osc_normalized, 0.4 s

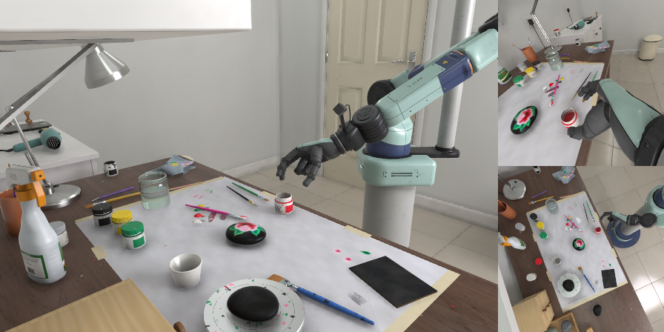R 351 360 80, 50 55 -67, 74 -67 0, 69, tips 15 5 124, 24 89 125, 6 89 125, -10 40 66, -21 39 60. Camera 374 1235 408, 10 -94 -32, -99 -9 -4

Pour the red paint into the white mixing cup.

[0.079, 0.088, -0.204, 0.000, 0.000, 0.000, -0.39, 0.001, -0.005, 0.000, 0.000, -0.002, 0.000, 0.000, -0.001, 0.000, 0.000, -0.001, -0.005, -0.002, -0.006, 0.000]
